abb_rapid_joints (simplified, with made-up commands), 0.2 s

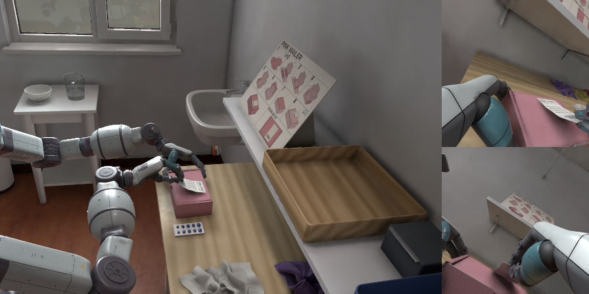R joints 94 7 -90 103 -32 -93 87, 746 243 896, 83 3 -56, 56 3 83, 0, tips 22 50 152, 30 65 155, 6 67 153. L joints 53 46 -8 87 96 -56 15, 796 353 815, 2 -85 -53, -100 -2 0, 119, tips 21 23 146, 29 -135 149, 6 -129 155. Torso joints 346. Base. Camera 580 -917 1746, 23 83 -51, 97 -22 8
T_ROB_R: MoveAbsJ [94.2,6.6,-89.9,102.6,-32.0,-92.7,86.7], v10, fine, tool0;
T_ROB_R: g_MoveTo 0.0;
T_ROB_R: Set_thumb [21.5,49.8,152.5];
T_ROB_R: Set_index [30.1,64.5,154.8];
T_ROB_R: Set_middle [5.7,66.7,153.4];
T_ROB_L: MoveAbsJ [53.2,45.7,-8.1,86.9,95.5,-56.3,15.5], v10, fine, tool0;
T_ROB_L: g_MoveTo 119.0;
T_ROB_L: Set_thumb [21.2,23.0,145.9];
T_ROB_L: Set_index [29.2,-135.4,149.0];
T_ROB_L: Set_middle [6.0,-129.1,154.9];
Set_torso [346.2];
Set_base [0.0,0.0,0.0];

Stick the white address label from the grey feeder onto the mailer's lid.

T_ROB_R: MoveAbsJ [93.1,6.6,-88.2,102.9,-28.1,-92.4,85.4], v80, fine, tool0;
T_ROB_R: Set_thumb [24.4,63.2,148.1];
T_ROB_R: Set_index [29.1,51.4,149.4];
T_ROB_R: Set_middle [6.6,63.0,151.4];
T_ROB_L: MoveAbsJ [53.3,45.7,-8.2,86.9,95.5,-56.4,15.6], v10, fine, tool0;
T_ROB_L: Set_thumb [20.7,19.0,147.0];
T_ROB_L: Set_index [29.2,-132.3,150.1];
T_ROB_L: Set_middle [5.7,-120.2,155.6];
